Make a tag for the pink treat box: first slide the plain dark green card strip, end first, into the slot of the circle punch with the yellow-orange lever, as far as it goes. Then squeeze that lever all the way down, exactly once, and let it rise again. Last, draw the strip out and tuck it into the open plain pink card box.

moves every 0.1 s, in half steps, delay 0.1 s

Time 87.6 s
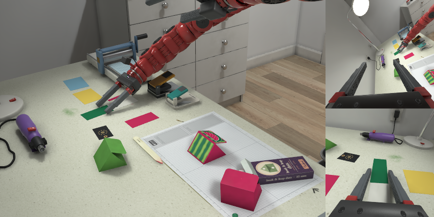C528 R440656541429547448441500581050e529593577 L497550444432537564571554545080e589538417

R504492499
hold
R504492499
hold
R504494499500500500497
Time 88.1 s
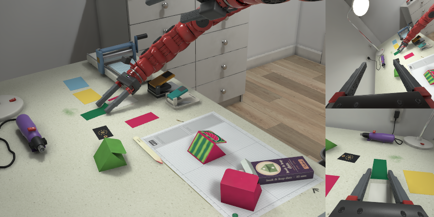C528 R440656541429547448441500580048e529593578 L497550444432537564571554545080e589538417

hold
R504494499500500500497
hold
R504496499500500500497
R504496499
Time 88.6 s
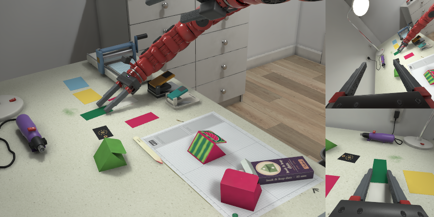C528 R440656541429547448441500580042e529592578 L497550444432537564571554545080e589538417

R504496499500500500497
hold
R504494499500500500497
hold
R504496499500500500497
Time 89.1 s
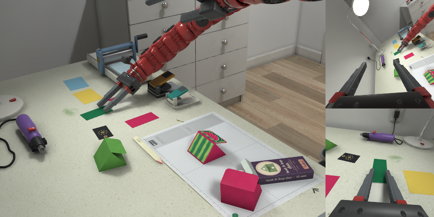C528 R440656541429547448441500580033e529592578 L497550444432537564571554545080e589538417

hold
R504496499500500500497
hold
R503494500500500500497
hold
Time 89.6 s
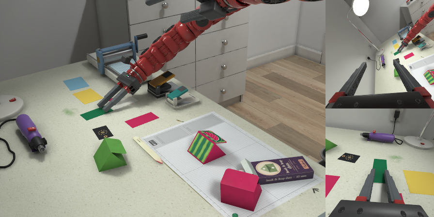C528 R440656541429547448441500580027e529592578 L497550444432537564571554545080e589538417

R504496499500500500497
hold
R506496501501500502497
hold
R504494499500500500497
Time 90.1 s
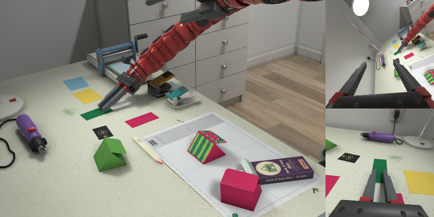C528 R440656541429547448441500580018e529592578 L497550444432537564571554545080e589538417

R504494499
R504494499500500500497
R504496499
R504496499500500500497
hold
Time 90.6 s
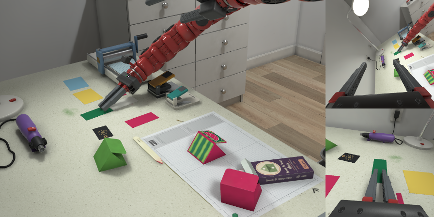C528 R440656541429547448441500580012e529592578 L497550444432537564571554545080e589538417

R504496499500500500497
hold
R504496499500500500510
R504494499
R506492501500500500524
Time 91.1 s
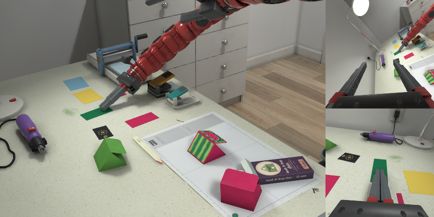C528 R440656541429547448441500580000e529592578 L497550444432537564571554545080e589538417

hold
hold
R504496499500498503500
R504498499
R504502499
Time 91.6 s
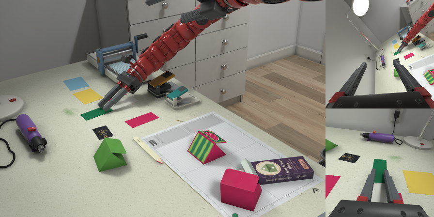C528 R440655541429547448441500580024e529592579 L497550444432537564571554545080e589538417

R504502499500500500500
R504502499
hold
R510500490500504500500
R516500481500506500500
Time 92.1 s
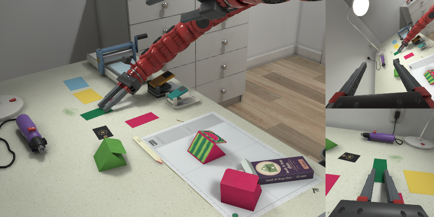C528 R440656541429547447440500580024e529594577 L498550444432537564571554545080e589538417

R522500472502508499500
R526500468502510496500
R528500467502510496500 L503498500
R526500468504510495500
R526500468504510495500 L501498502
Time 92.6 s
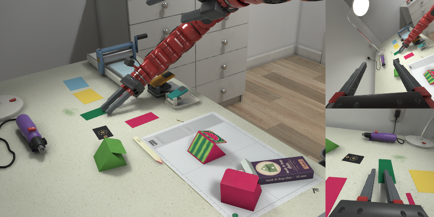C528 R444656536427548451444500583024e532592577 L498550444432536564571554545080e589538417

R526500468504510492500
R532500476505510489500
R538498484507510485500
R542498499508508484500
R543498508510506483500
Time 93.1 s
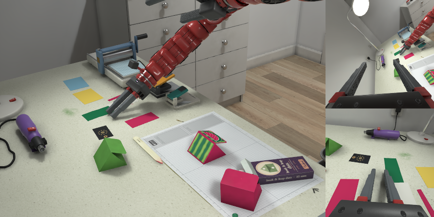C528 R449656531427554458450500587025e537589574 L497550444432537564571554545080e589538417

R541500519510506483500
R542498524509504481500
R543500525510504480500
R542500524510504480500
R537500523509502481500
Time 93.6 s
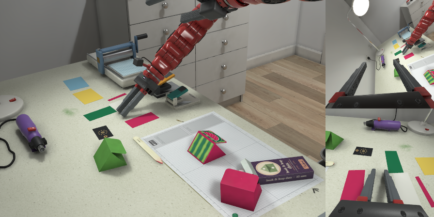C528 R457656533433565465454500589024e538579574 L498550444432537564571554545080e589538417

R532502516507502485500e479448478
R526500515507502485500
R521500515e476452468
R516498515
R510498510504502495500
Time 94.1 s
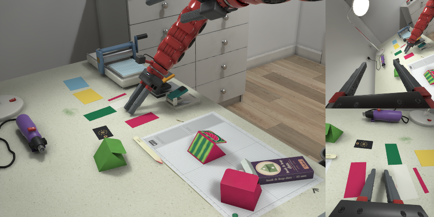C528 R463657536439572468455501589024e536569571 L497550444432537564571554545080e589538417

hold
R503498500
L503498500
hold
R502498499500502500525
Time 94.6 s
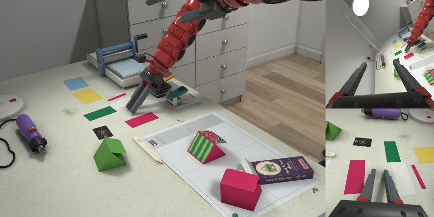C528 R464657538440574470455500590024e534566569 L498550444432537564571554545080e589538417

R492486496
R477464489500500500532
R459436485e455434449
R446412480500498503500e456422450
R440400479498498504500e462422461 L504498499
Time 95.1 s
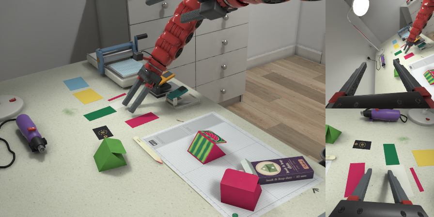C528 R461653537440574470456500590054e531561565 L497550444432537564571554545080e589538417

R440394482498498507500e468426469 L506496501
R443396483498498507500e471434477
R451410484498498507500e478450487
R463434490e485468496
R478460497e491484502
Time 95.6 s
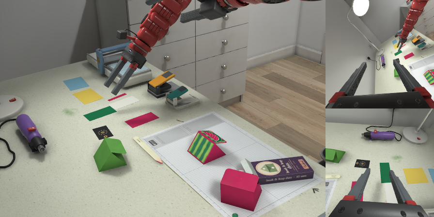C528 R449634533438572468454500589056e525547559 L497550444432537564571554545080e589538417

Re496494501
hold
hold
R504498499
hold
hold
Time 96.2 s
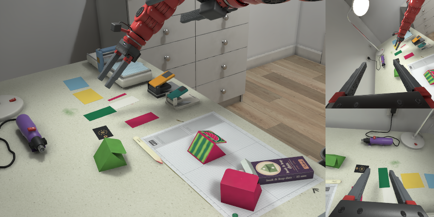C528 R446629533437571468454500589056e524544559 L497550444432537564571554545080e589538417

R502496493496500501500
R501492477491498502500
R498484457483496500500
R495476432474492502500
R494466410464490502500
R492454394452488503500
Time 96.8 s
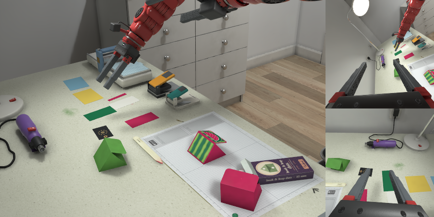C528 R445628527438568461453507588056e523545559 L497550444432537564571554545080e589538417

R491440383444484504500
R488424382438484506500
R488414389433482507500
R489406407433482510500
R488404432434482511500
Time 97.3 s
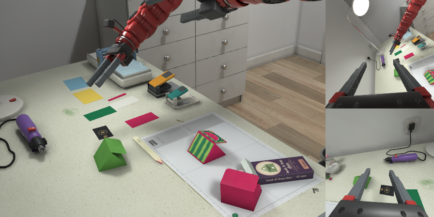C528 R443616504442548434444536575056e520551561 L497550444432537564571554545080e589538417

R488410459441484514500
R486424488452486513500
R484444512467490512500e496580518
R484464529480492510500e501578514
R486486545492496509500e508576514
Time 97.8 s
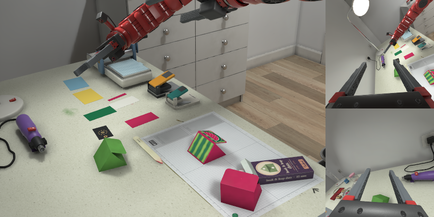C528 R439600495448516416435556551056e517564565 L497550444432537564571554545080e589538417

R490506557503500508500e513574515
R497520564514502505500e519568516
R506536570521502502500e528562514
R514544577530502500500e531550515
R522554578536504498500e532542514
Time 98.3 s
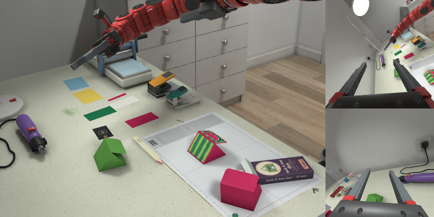C528 R436601506449516416432553551056e520577568 L497550444432537564571554545080e589538417

R528556579539504496500
R529556580544506495500
R532554581545506494500
R531546579548506495500
R531534576548508497500
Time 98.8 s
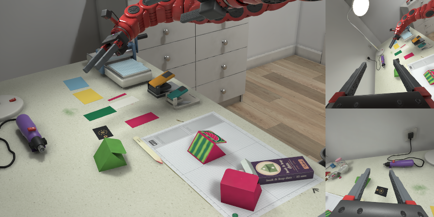C528 R441613522447540425435538566056e527584572 L497550444432537564571554545080e589538417

R529528573548508497500
R526516565543508498500
R523508558540508498500
R522504551536506498500
R518496541533506501500
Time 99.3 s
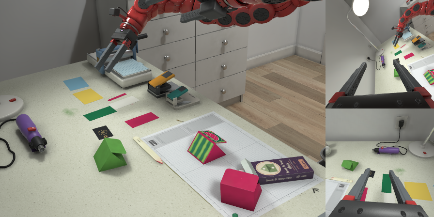C528 R446619536444562444440516578056e534584574 L497550444432537564571554545080e589538417

R514494532526504501500
R511494525520504500500
R508494514513502501500
hold
hold
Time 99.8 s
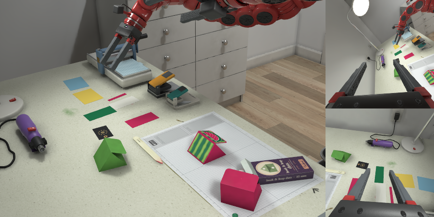C528 R449619543443570458442501581056e537582574 L497550444432537564571554545080e589538417

hold
hold
hold
R501498502
R501500502
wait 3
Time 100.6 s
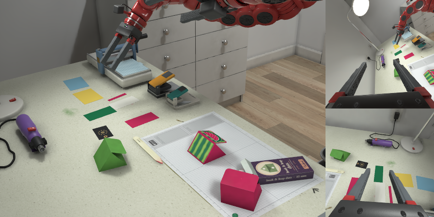C528 R449619543443571459442500582056e537582574 L497550444432537564571554545080e589538417

hold
R501504502e498510497 L503504500e497504500
R501518502e498522497 L503518500e497518500
R501538502e498540497 L503538500e497538500
R503554500e499552496 L503554500e497552500
R503562500e499560496 L503562500e497560500
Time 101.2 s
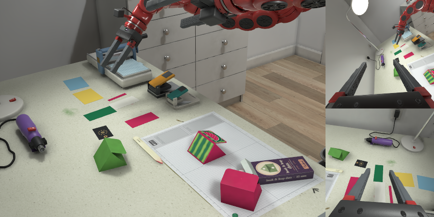C528 R448623543443571459442500582056e537585574 L497554444432537564571554545080e589541417

R503562498e499562496 L503564500e498562501
R502554499e498558494 L504556499e497556500
R502552499e499556496 L504554502e500554500
R503546500e498552497 L506548501e497548500
R503532500e496542498 L503534500e497536500
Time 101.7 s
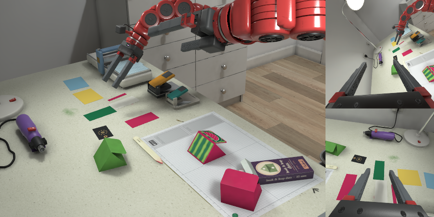C528 R449636543443571459442500582056e537597574 L497567444432537564571554545080e589553417

L503518500e499516498
Le497506500
Re498504497 Le499498498
hold
hold
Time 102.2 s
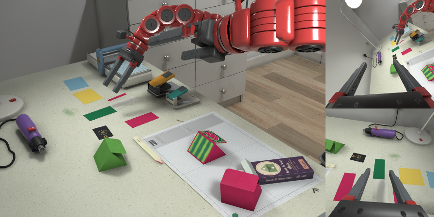C528 R449639543442571459442500582056e537602574 L497570444432537564571554545080e589558417

hold
R492522493500500503500
R482544486499500506500
R473564480498500507500
R472568478496500508500
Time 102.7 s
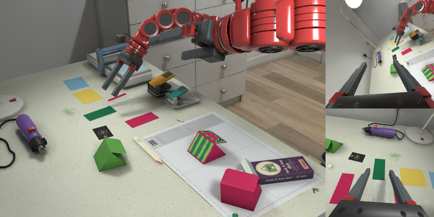C528 R447643542442570458442500581056e536604573 L498570444432537564571554545080e589558417

R478566484
R486556488
R494544495500502503500
R498532497
R502518499
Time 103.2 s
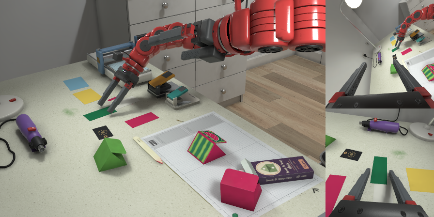C528 R443656539440567457442500581056e534609569 L497570444432537564571554545080e589558417

R503508500
hold
hold
R503504500502500499495
hold
hold
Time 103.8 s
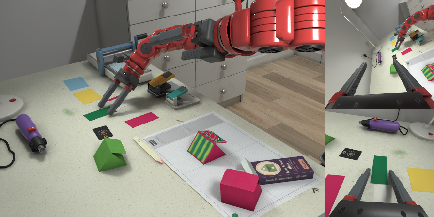C528 R443657539439566457442500582056e535611568 L498570444432536564571554545080e589558417

hold
R501504502500500500495
hold
R501504502502500499495
R501504502502500499500
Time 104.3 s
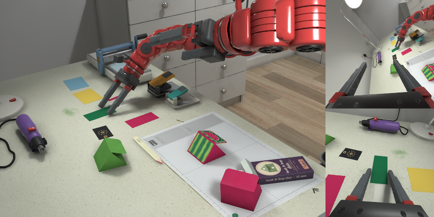C528 R443657539439566457442500582050e535611568 L498570444432536564571554545080e589558417

hold
hold
R504504492502504499500
R507504482502508499500
R513504473502510499500
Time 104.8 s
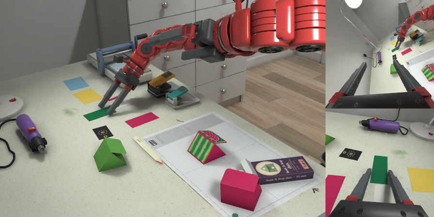C528 R443657538439567457443500582050e535611568 L498570444432537564571554545080e589558417

R515504469502510499500
R518504467502510499500
R520504470502512499500
R526504471503512498500
R530504473503512498500
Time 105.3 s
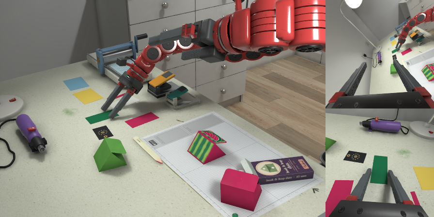C528 R446657533436567462449500586050e539613565 L498570444432537564571554545080e589558417

R537504486504512495500
R540504498502512493500
R545504511502512493500
R547504520501510492495
R548506525501508492500
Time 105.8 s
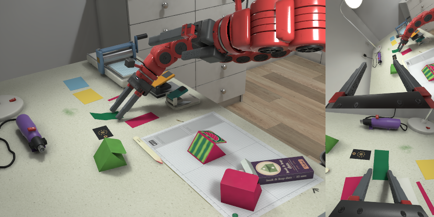C528 R453656531434568470457499590045e546615565 L498570444432536564571554545080e589558417

R533506518
R518504511499502496495
hold
R508504507502500496495
hold
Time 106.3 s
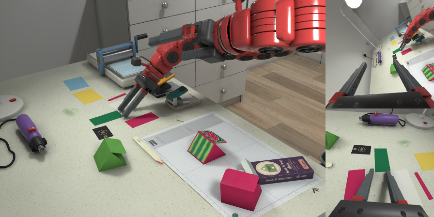C528 R458657533434570471460500592032e550615570 L498570444432536564571554545080e589558417

R502504503502500499495
hold
R500498500500500500495
hold
R498498501500500500495
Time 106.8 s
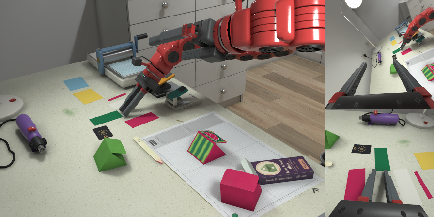C528 R458657534435570471459500591021e550615571 L498570444432536564571554545080e589558417

R500498500
R502498499500500500495
hold
R502498499500500500496
hold
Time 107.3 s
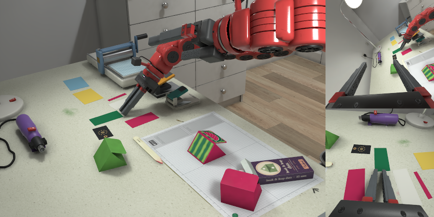C528 R458657534435570471460500591007e550615571 L497570444432537564571554545080e589558417

R501498502500500500497
hold
R500496500500500500524
R493488498500498500500
R485478493498496501500
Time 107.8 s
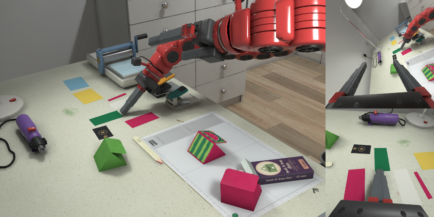C528 R458657534435570471460500591004e549615570 L497570444432537564571554545080e589558417

R469476488500490503500
R453484483498486504500
R442494478498482507500
R441504477498482507500
R457510482499486506500
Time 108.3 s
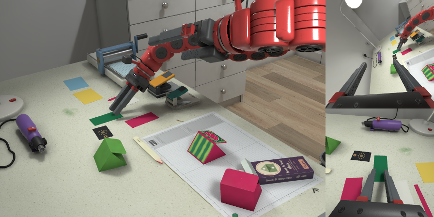C528 R450654530436568464452501588024e543613566 L497570444432537564571554545080e589558417

R478516487
R493514498
hold
R510504507
R522504513502500499500
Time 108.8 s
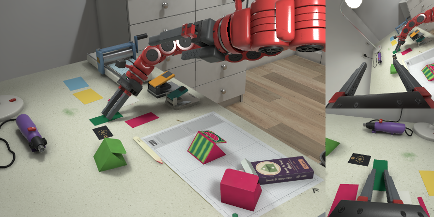C528 R445656528437567461447500585024e538612561 L498570444432536564571554545080e589558417

R529504519502502496500
R534504520502504493500
R534504520504506492500
R535504521504508492500
R536504518504510492500
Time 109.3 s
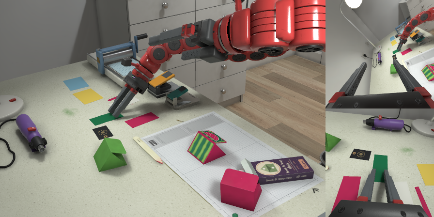C528 R451656532437569463450500586024e542613566 L498570444432536564571554545080e589558417

R534504520503510490500
R533504518503510490500
R534504520503510490500
R537504520505512489500
R537504520503512490500
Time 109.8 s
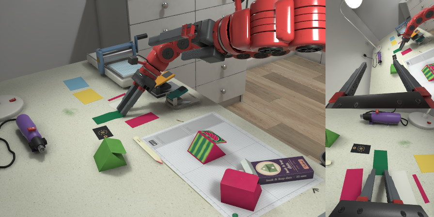C528 R457656535438572469456500590024e547613570 L498570444432536564571554545080e589558417

R537504520503512490500
R536502518504510492500
R539502519504510492500
R537502520503510490500
R530502518503508490500
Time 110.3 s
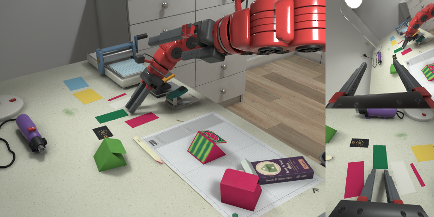C528 R464657538439575476463500593024e551611574 L497570444432537564571554545080e589558417

Re498516497
hold
hold
hold
hold
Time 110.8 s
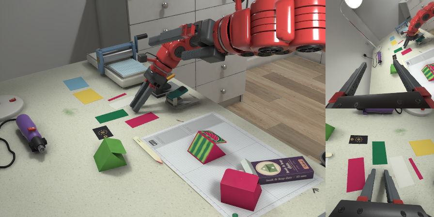C528 R467657540441577478465500594024e552613575 L498570444432537564571554545080e589558417

hold
R502488503
R500476503502500499532
R485472493500496503500
R467476482498490507500
R451486474494486509500
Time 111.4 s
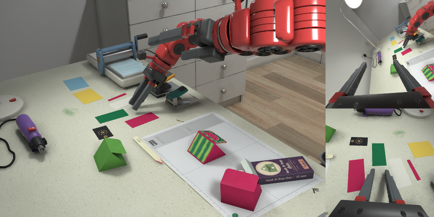C528 R466654540441577477464500593036e552611576 L497570444432537564571554545080e589558417

R444492471495484511500 L503498500
R444496471494482512500
R450496472497484512500
R467508482497488510500
R485520489
